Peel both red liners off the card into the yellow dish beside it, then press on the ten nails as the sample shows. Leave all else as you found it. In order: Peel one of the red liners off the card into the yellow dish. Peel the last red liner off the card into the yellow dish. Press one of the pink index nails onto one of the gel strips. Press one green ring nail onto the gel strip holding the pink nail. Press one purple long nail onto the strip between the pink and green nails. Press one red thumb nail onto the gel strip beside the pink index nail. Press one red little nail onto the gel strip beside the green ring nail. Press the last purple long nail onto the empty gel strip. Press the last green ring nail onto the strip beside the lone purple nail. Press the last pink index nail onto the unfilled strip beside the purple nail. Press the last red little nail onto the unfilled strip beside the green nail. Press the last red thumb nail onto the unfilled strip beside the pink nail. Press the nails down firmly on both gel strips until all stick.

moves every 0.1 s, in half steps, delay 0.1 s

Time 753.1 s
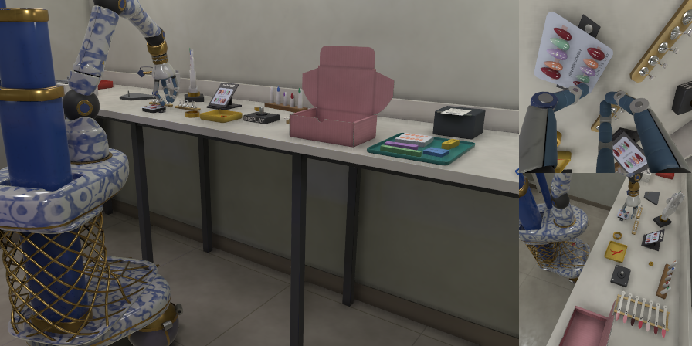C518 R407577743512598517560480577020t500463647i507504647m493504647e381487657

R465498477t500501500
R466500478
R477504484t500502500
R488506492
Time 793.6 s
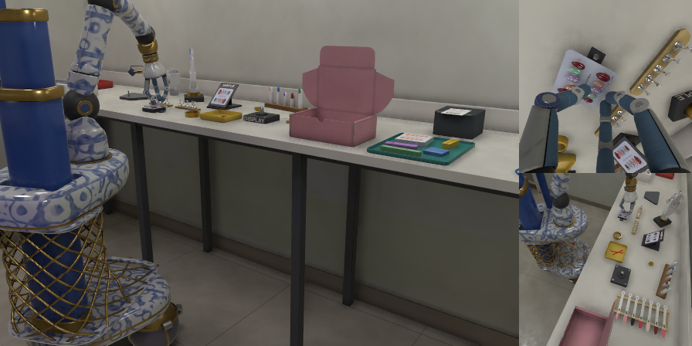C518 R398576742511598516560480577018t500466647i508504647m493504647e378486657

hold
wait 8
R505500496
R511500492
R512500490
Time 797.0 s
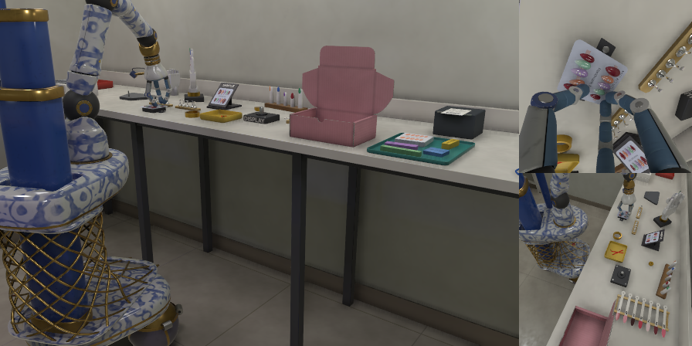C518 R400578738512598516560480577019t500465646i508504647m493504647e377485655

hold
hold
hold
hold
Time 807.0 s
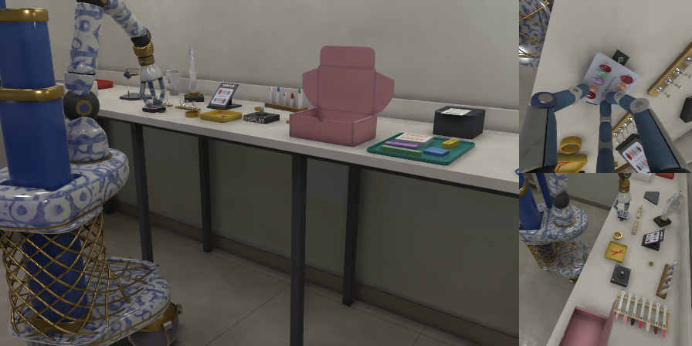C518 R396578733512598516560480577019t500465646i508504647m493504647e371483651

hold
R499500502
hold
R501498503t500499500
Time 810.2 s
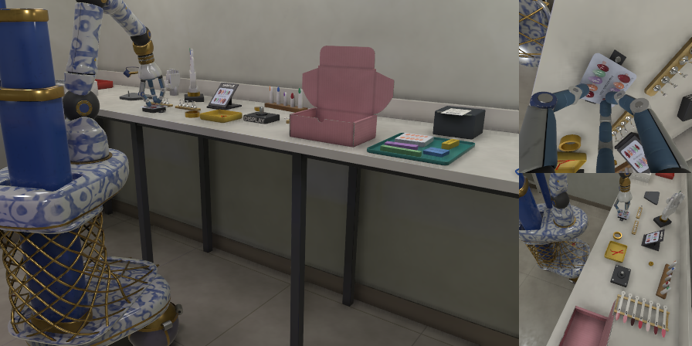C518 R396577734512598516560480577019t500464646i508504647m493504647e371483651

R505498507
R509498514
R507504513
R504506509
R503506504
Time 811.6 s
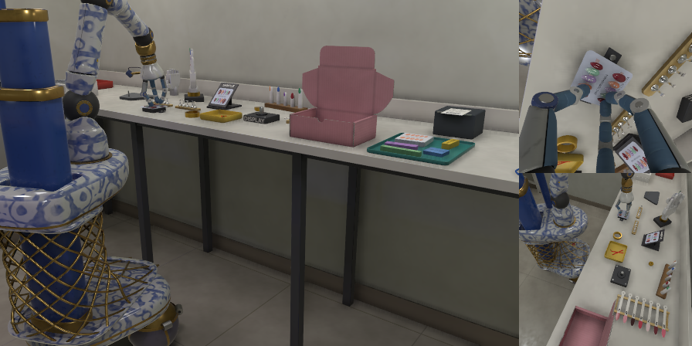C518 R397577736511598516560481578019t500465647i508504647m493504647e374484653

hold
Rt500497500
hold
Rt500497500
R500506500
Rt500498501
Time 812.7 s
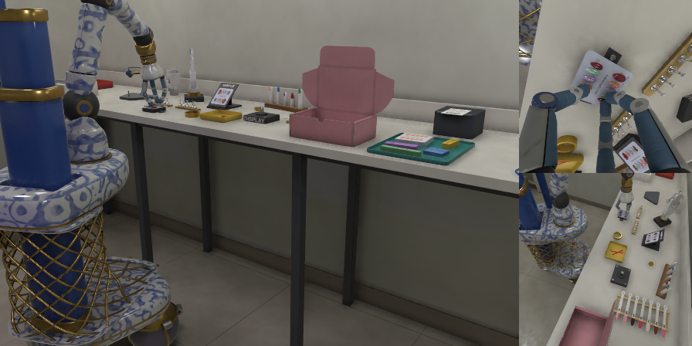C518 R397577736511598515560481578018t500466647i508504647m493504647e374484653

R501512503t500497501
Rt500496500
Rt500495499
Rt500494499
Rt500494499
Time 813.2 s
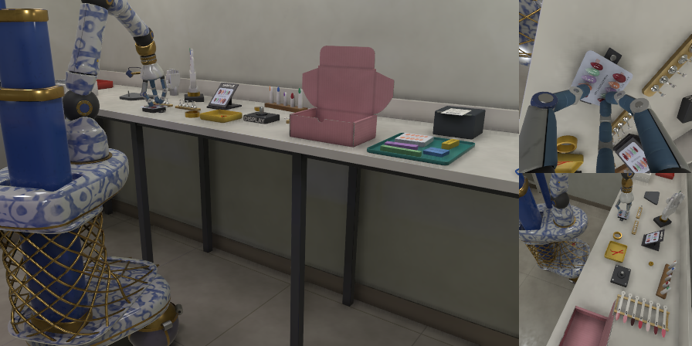C518 R397578736511598515560481578019t500465645i508504647m493504647e374484653

R502508501t500494501
Rt500496503
Rt500497505
Rt500501504
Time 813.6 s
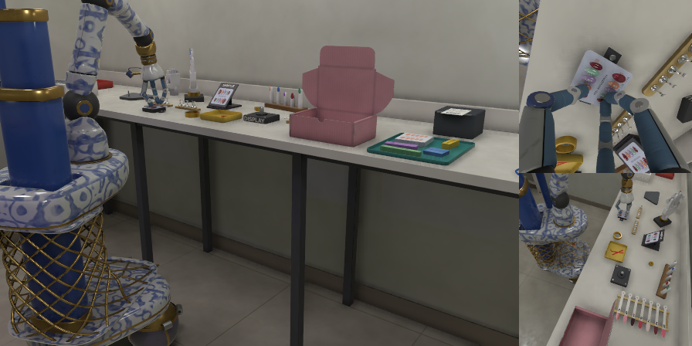C518 R397578736511598516560481578019t500465646i508504647m493504647e374484653

R502508501t500501504
R501504503
R501498503t500499502
R501496503t500497499
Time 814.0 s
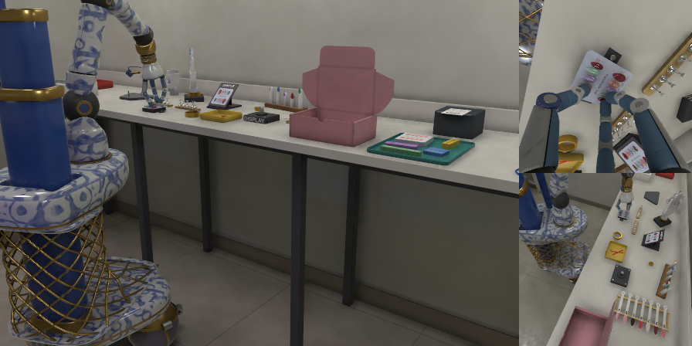C518 R397577736511598515560481578018t500466649i508504647m493504647e374484653

R502494501t500496497
Rt500495497
Rt500500498
Rt500502500
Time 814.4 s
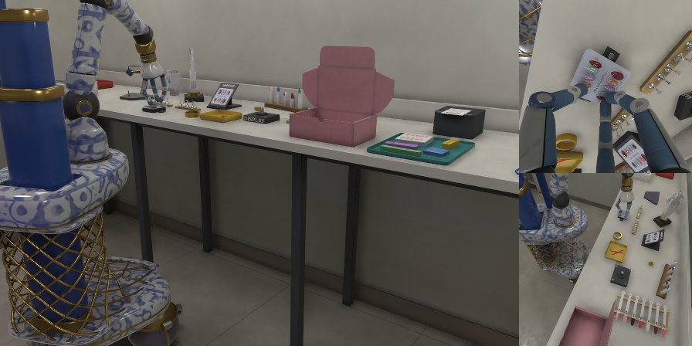C518 R398576736511598516560480577021t500461646i508504647m493504647e373484653

hold
hold
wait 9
R503500506
R506502510
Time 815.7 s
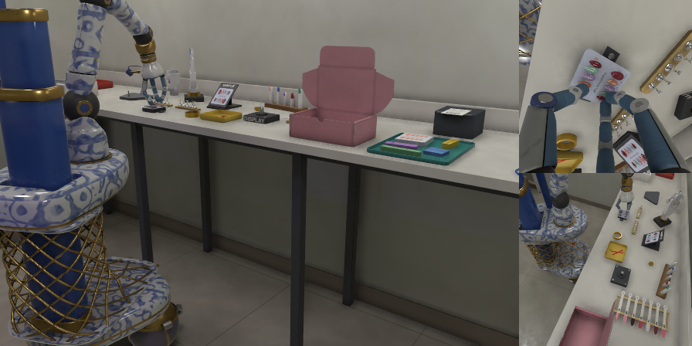C518 R398576736512598516560480577019t500464647i508504647m493504647e374484653

R507504508
R504506505
R502506501e511502501
R500506500
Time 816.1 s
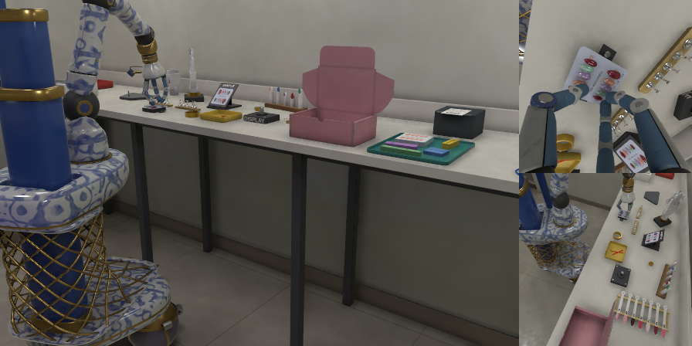C518 R399577738511598516560480577019t500464647i508504647m493504647e376484654

hold
R500504500
hold
hold
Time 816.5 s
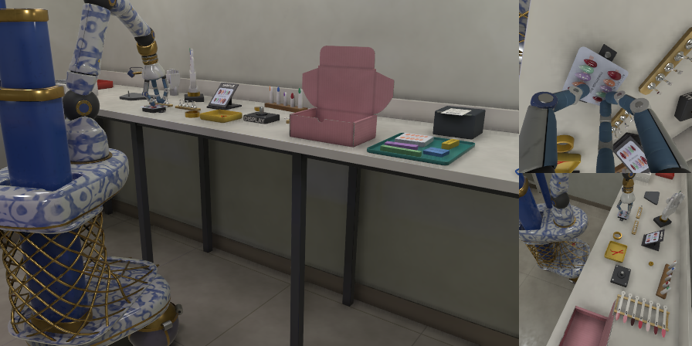C518 R399578738511598516560480577019t500465646i508504647m493504647e376484654

hold
hold
R501500503t500498501
hold
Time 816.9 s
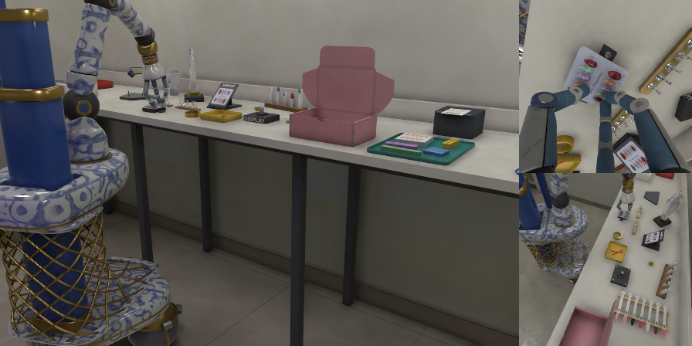C518 R399578738511598516560480577018t500465646i508504647m493504647e376485654

Rt500498501
hold
hold
hold
Rt500499500
hold
Rt500499499
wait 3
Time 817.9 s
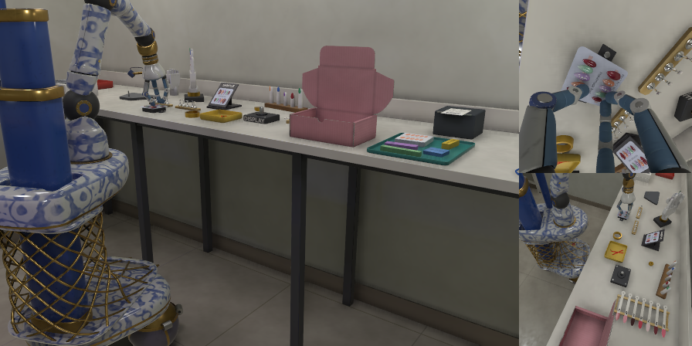C518 R399578738511598516560480577019t500465646i508504647m493504647e376485654

Rt500500501
R500498500t500501502
hold
hold
hold
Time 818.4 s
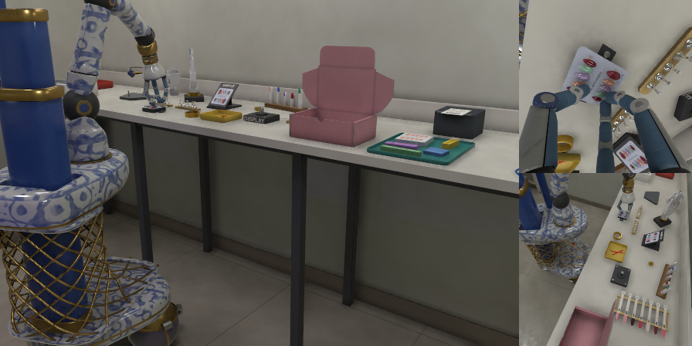C518 R399577738511598516560480577018t500466647i508504647m493504647e376485654

Rt500499500
hold
Rt500498499
Rt500497498
hold
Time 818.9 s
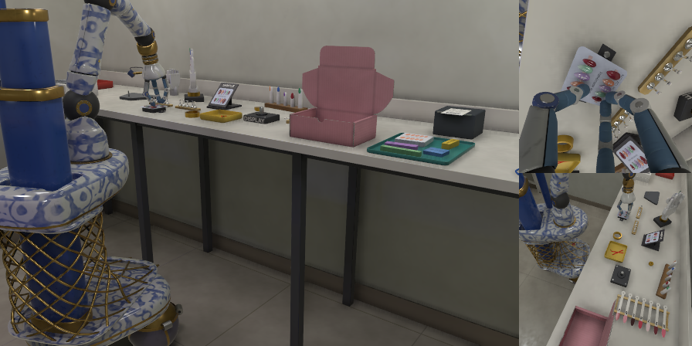C518 R399577738511598516560480577019t500464646i508504647m493504647e376485654

Rt500499500
Rt500501501
hold
Rt500502501
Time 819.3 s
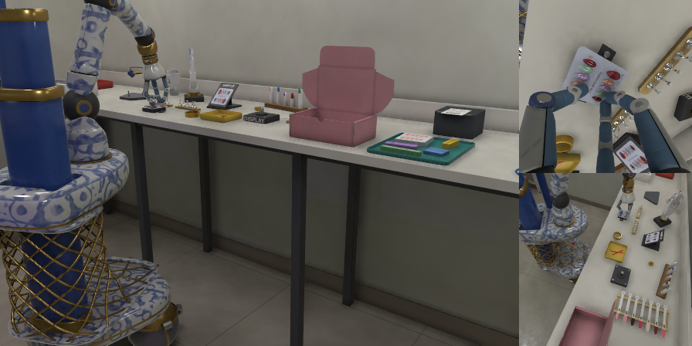C518 R399577738511598516560480577020t500464646i508504647m493504647e376485654

hold
Rt500501500
Rt500499500
hold
R500498500
hold
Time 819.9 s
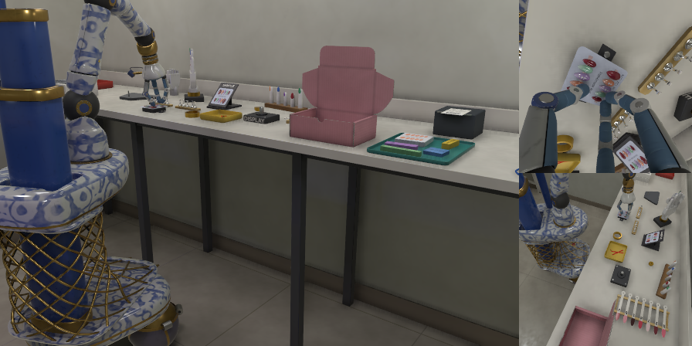C518 R399577738511598516560480577019t500464647i508504647m493504647e376485654

hold
hold
hold
hold
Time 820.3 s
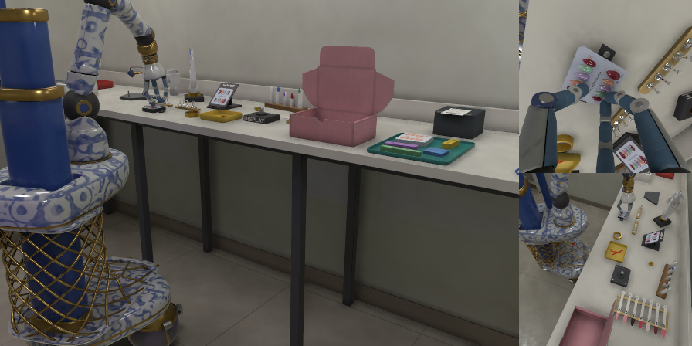C518 R399577738512598516560480577019t500464647i508504647m493504647e376485654

hold
R501496498
R499494497
R496496495
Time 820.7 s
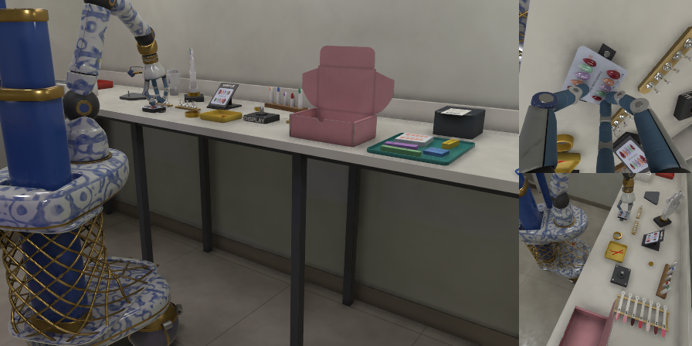C518 R399577738512598516560480577019t500464647i508504647m493504647e376484654

R491498491
R488498485
R486500479
R486502479
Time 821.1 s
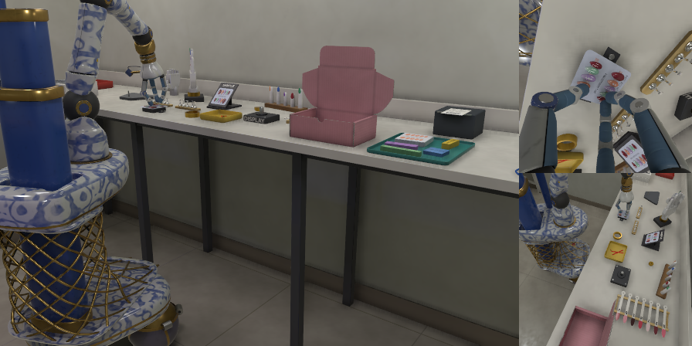C518 R396576735512598517560480577019t500464647i508504647m493504647e372483651

R489504486
R493504492
R497504496
hold
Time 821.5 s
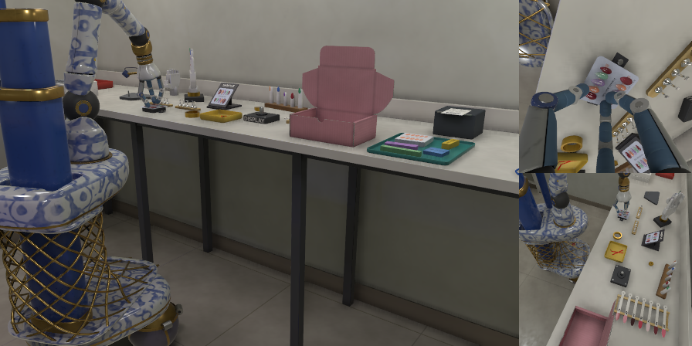C518 R395577733512598516560480577019t500464647i508504647m493504647e370483650

hold
hold
R500502500
R502504501
hold
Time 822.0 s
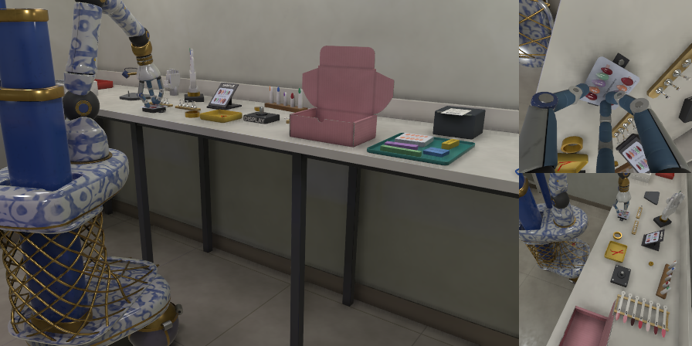C518 R395578733512598516560480577019t500464647i508504647m493504647e370483650

R501502503
R501500503
R503500504
hold
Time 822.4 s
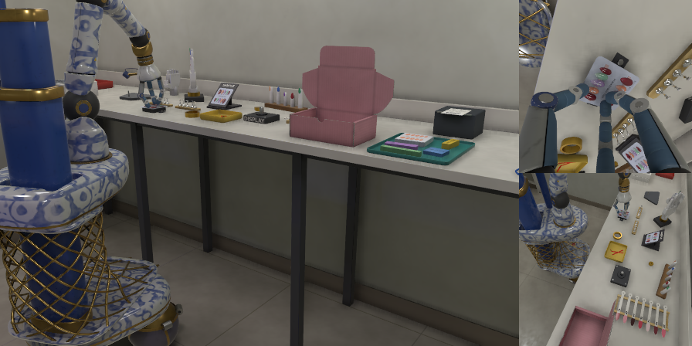C518 R395578734511598516560480577019t500464647i508504647m493504647e371483651

hold
R501500503t500501499
hold
R502500501
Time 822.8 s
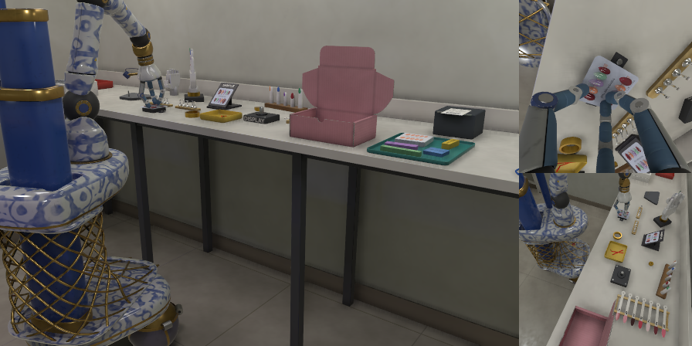C518 R396578734511598516560480577019t500465646i508504647m493504647e372483651

R502500501
Rt500499501
hold
hold
hold
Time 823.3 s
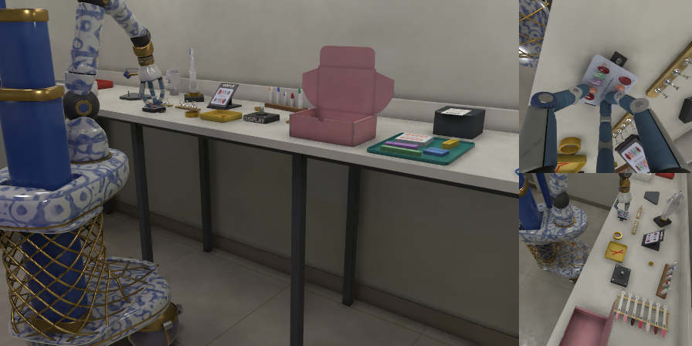C518 R396578734511598516560480577019t500465647i508504647m493504647e372483651

hold
Rt500500499
R502500501
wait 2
Rt500499501
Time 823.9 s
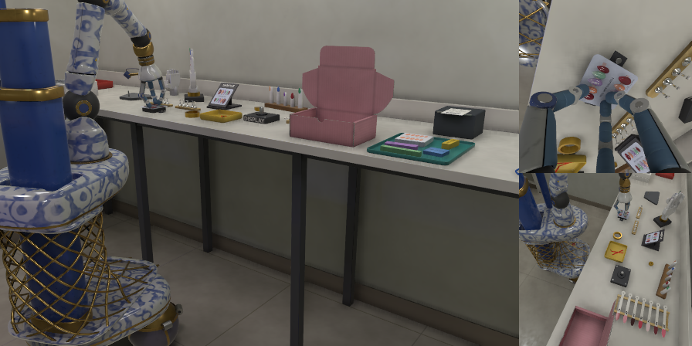C518 R396578734511598516560480577019t500465646i508504647m493504647e372483651

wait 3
Rt500501500
hold
R498500499
R498498499t500501499
Rt500501499
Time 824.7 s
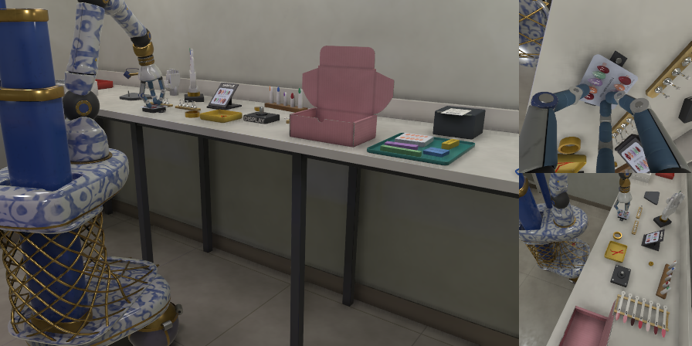C518 R396578734512598516560480577019t500465647i508504647m493504647e372483651

Rt500499500
hold
R500498500
R498496499
R500496500
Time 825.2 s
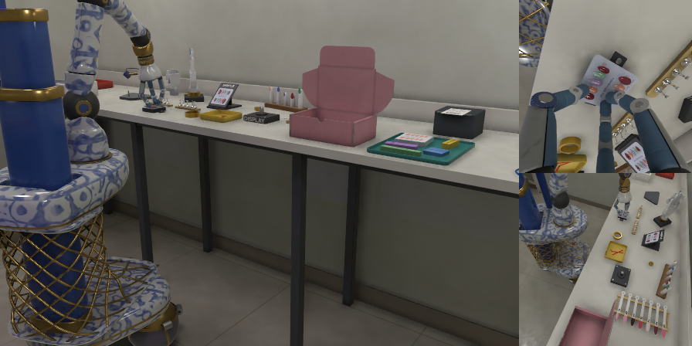C518 R396578734512598516560480577019t500465646i508504647m493504647e371483651

R502496501
R502496501
hold
R500498500
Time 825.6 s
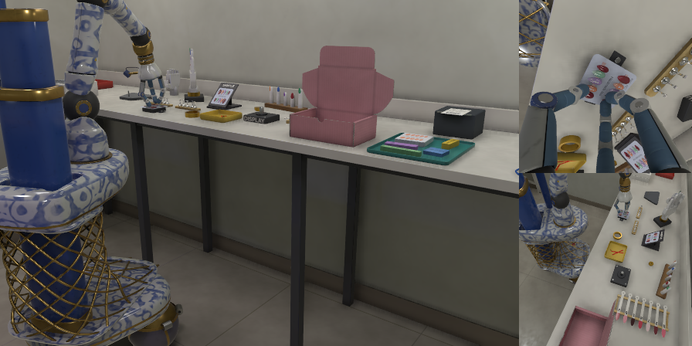C518 R396577734512598516560480577019t500465646i508504647m493504647e371483651

hold
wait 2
R505500507
R510498512
R510502512
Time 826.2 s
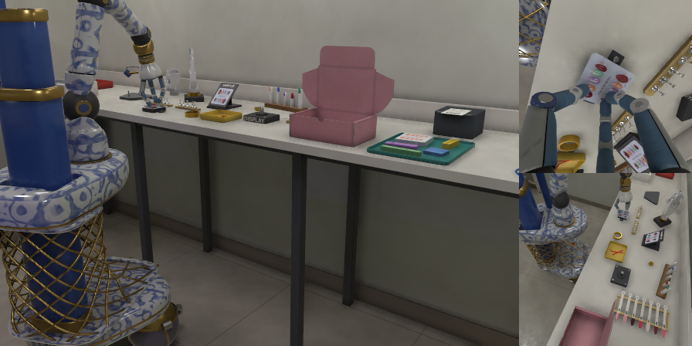C518 R397577735511598516560480577019t500465646i508504647m493504647e373483652

R505504507
R503506504
R502504501
hold
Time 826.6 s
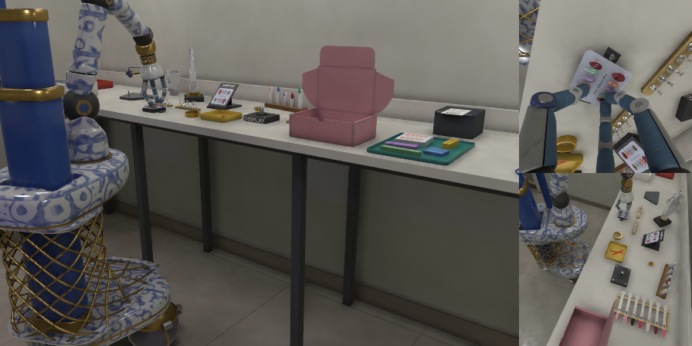C518 R397577736511598516560480577019t500465646i508504647m493504647e374484653

R502506501t500500501
hold
R502508501
hold
R502510501
Rt500499501
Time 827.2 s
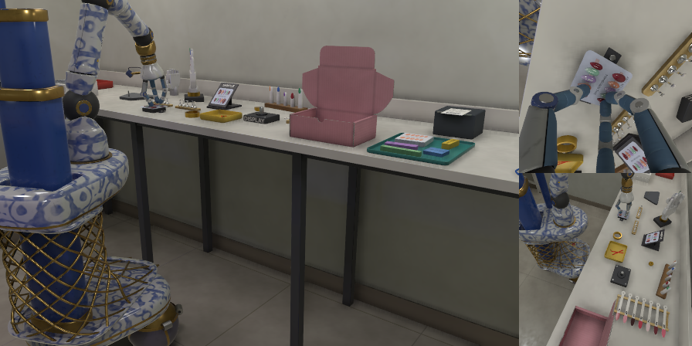C518 R397577736511598516560481578018t500466646i508504647m493504647e375484653

Rt500498501
Rt500497502
Rt500496502
Rt500495502
Rt500494501
hold
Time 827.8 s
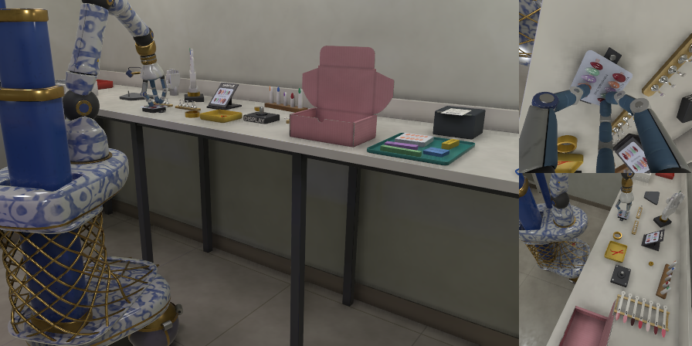C518 R397577736511598515560481578018t500466646i508504647m493504647e375484653

Rt500493501
R502510501
Rt500494501
Rt500495502
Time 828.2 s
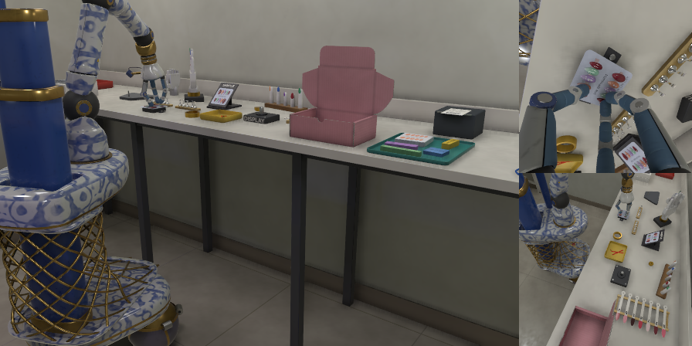C518 R398578736511598516560481578019t500465646i508504647m493504647e375484653

Rt500496502
hold
Rt500497503
hold
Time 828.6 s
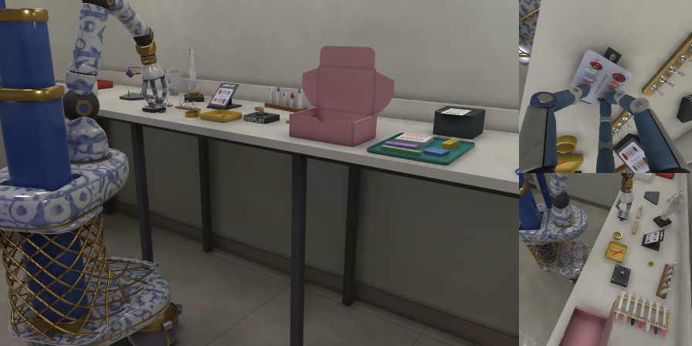C518 R397577736511598515560481578019t500465646i508504647m493504647e375484653

Rt500497503
R502510501t500496502
R502508501t500495501
R502506501t500494500
R502504501t500494499
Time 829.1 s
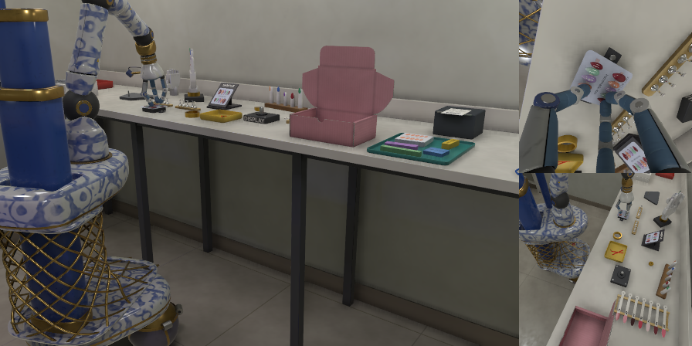C518 R397577736511598515560481578018t500465647i508504647m493504647e375484653

R502502501t500494499
R500500500t500495499
R500498500t500499500
R500496500t500503500
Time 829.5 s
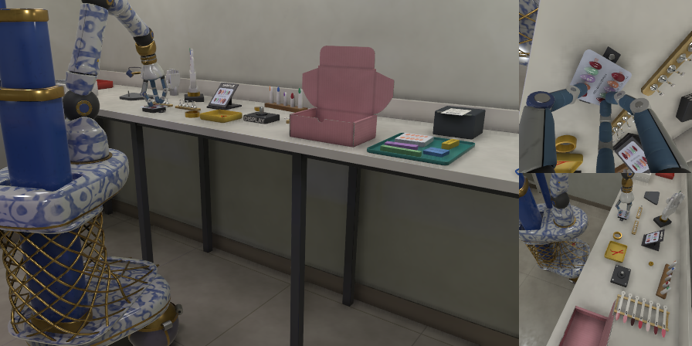C518 R398577736511598516560480577022t500460646i508504647m493504647e374484653

Rt500504501
R500496500
hold
hold
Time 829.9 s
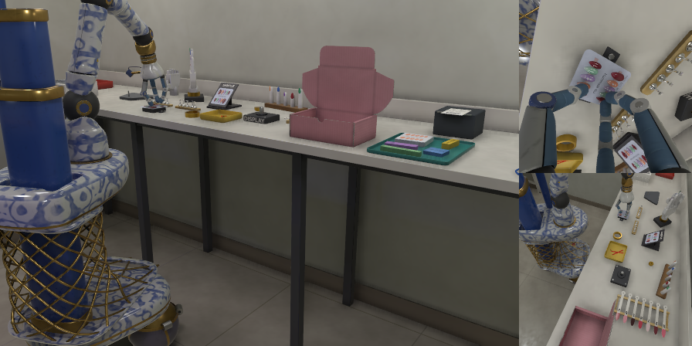C518 R398576737512598516560480577020t500464647i508504647m493504647e374484653

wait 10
R503500504
R508500506
R507502508
R503502506
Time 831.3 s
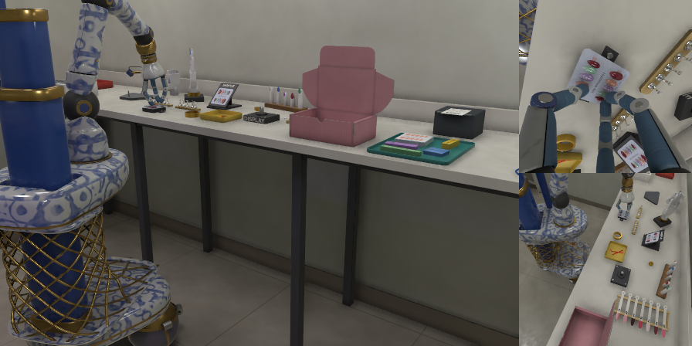C518 R398577737511598516560480577020t500464647i508504647m493504647e375484654

R503504504
hold
hold
Rt500501500
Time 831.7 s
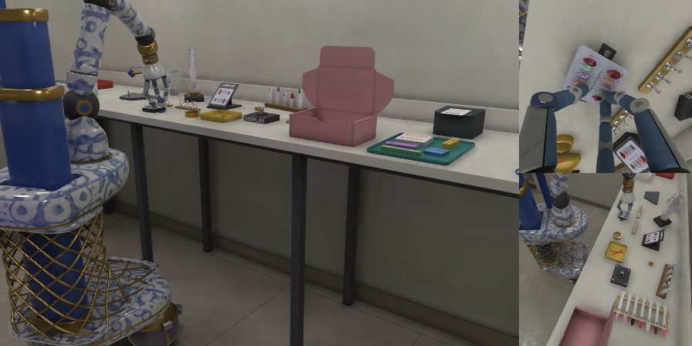C518 R399577738511598516560480577019t500464647i508504647m493504647e376484654

hold
hold
hold
hold
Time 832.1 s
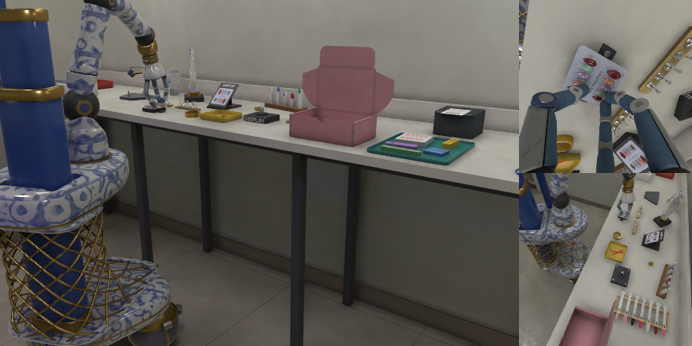C518 R399577738512598516560480577019t500465647i508504647m493504647e376484654

Rt500499500
hold
hold
R500498500
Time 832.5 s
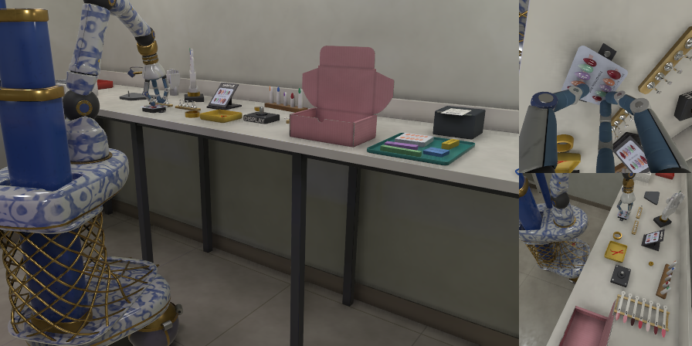C518 R399577738512598516560480577019t500464647i508504647m493504647e376484654

hold
R500498500
hold
hold
R494498503
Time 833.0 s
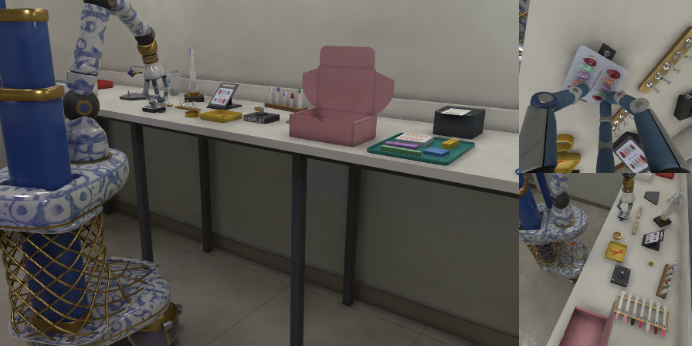C518 R399577738512598516560480577020t500464647i508504647m493504647e376484654

R486498509
R478498516
R476500519
R481500515
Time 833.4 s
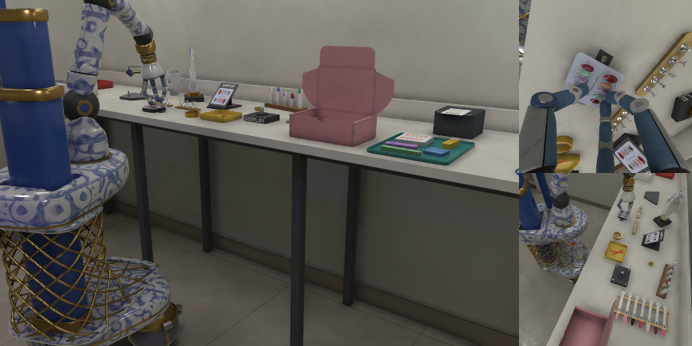C518 R396577740511598516560480577020t500464647i508504647m493504647e376485656

R488502510
hold
R499502502
R500502500
